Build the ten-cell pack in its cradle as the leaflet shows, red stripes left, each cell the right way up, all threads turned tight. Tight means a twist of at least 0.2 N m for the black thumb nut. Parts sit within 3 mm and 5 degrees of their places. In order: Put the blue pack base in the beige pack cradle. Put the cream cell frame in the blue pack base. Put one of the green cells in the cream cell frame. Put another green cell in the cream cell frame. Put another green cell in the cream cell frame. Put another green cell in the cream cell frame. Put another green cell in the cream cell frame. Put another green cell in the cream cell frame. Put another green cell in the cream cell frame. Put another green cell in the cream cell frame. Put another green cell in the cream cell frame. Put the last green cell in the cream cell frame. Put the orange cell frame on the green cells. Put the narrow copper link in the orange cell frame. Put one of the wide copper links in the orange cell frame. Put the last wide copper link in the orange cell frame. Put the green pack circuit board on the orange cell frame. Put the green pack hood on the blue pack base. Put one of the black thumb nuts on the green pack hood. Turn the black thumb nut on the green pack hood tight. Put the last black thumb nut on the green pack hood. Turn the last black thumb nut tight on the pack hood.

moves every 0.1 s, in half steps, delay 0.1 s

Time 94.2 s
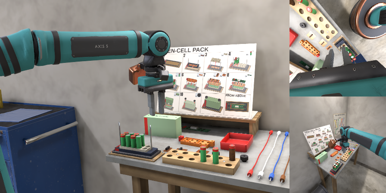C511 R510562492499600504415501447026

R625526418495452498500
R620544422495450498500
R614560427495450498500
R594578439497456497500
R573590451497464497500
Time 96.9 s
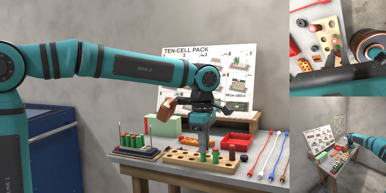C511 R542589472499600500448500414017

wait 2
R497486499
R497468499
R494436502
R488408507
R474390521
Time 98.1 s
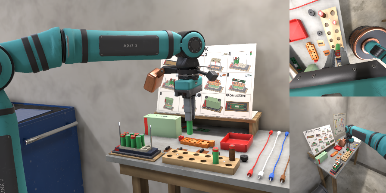C511 R529562482500600500448500414017

R391450584
R389462587
R386474588
R391486586
R403498573
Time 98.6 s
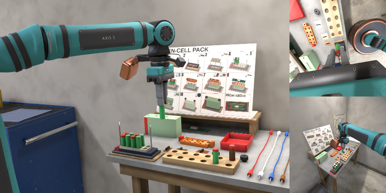C511 R510555497500600499448500414017

R423510557
R450530536
R473550519
R489580506
R496604501
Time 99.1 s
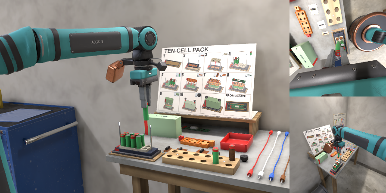C511 R498561507499600500448500414017

R497608499
R497598499
R497574499
R497550499
hold
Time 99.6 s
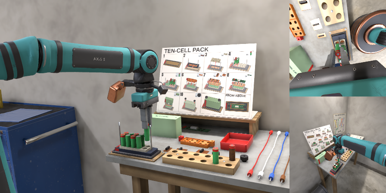C511 R498579507499600500448500414017

R499510498
R499502498
hold
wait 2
R498502501
R498506501
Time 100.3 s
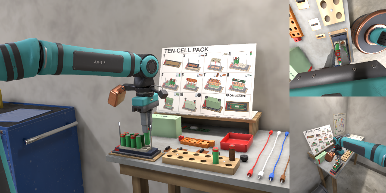C511 R498581507499600500448500414017

R498512501
R498518501
R497524499
R497530499
R499530498
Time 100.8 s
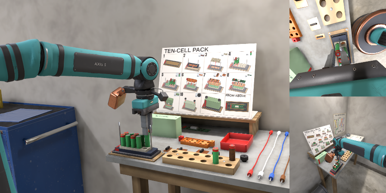C511 R498584507499600500448500414017

R499524498
R499514498
hold
R497502499
hold
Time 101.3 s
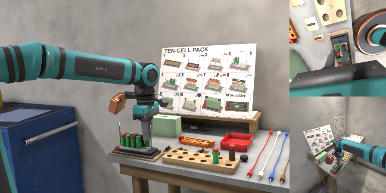C511 R498588507499600500448500414017

hold
R497500499500500500510
R497500499500500500506
hold
hold
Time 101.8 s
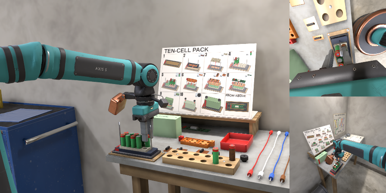C511 R498589507500600500448500414023

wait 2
R499484498
R499468498
R499436498
R499408498
R505386496502502499500
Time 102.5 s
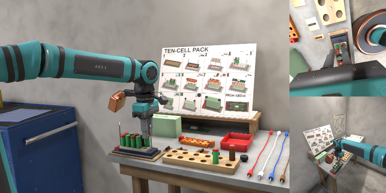C511 R498583507499600500448500414023

R511380489506506500500
R529390476513516501500
R545406462521528505500
R564428448526536507500
R573446438528540511500
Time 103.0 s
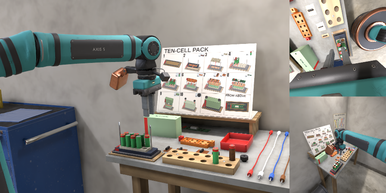C511 R503562503498600508441505420023

R583462430528540511500
R591472425528540513503
R596486421528540513500
R601496417529540515500
R601510417530540517500
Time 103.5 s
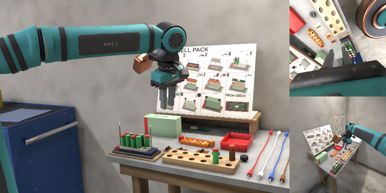C511 R518556492494596526422512438026

R599520416529540519500
R596534419527538522500
R589544424527538522500
R582562433526536524500
R572576441526534524500
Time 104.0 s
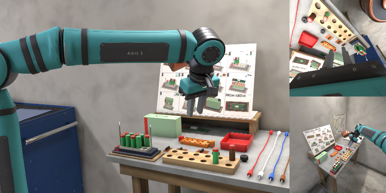C511 R538561476491588546407510463026

R557590453520528520500
R542594465516520515500
R524580478510512509500
R511560489
R502534495
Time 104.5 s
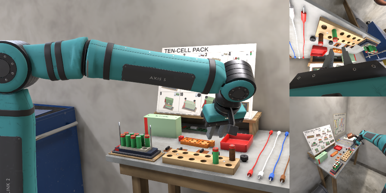C511 R550578467489579560402500482026

hold
hold
hold
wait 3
R499498503
hold
